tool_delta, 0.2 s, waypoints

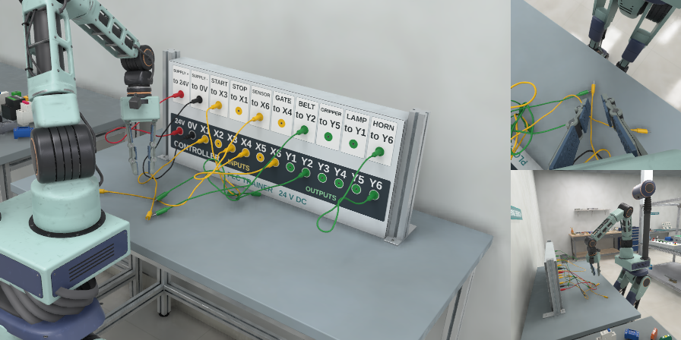R -257 665 1467, 8 95 -30, -95 -1 -30, 28. Base. Camera 796, 2 41 91, 100 -6 0

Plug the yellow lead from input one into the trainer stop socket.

R507496518494503517500 B500500500
